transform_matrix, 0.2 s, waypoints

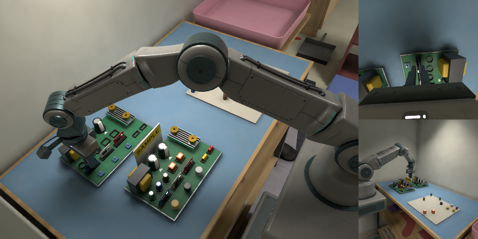R 675 275 59, 0 0 -100, 100 -7 0, 11. Base. Camera 164 503 774, 39 -52 -76, -84 -54 -6
matrix: 0.067 0.998 0.002 0.675 0.998 -0.067 -0.001 0.275 -0.001 0.002 -1.000 0.059; gripper: 0.011
base: 0.000 0.000 0.000

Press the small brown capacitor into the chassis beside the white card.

matrix: 0.093 0.996 0.002 0.669 0.996 -0.093 -0.001 0.261 -0.001 0.002 -1.000 0.095
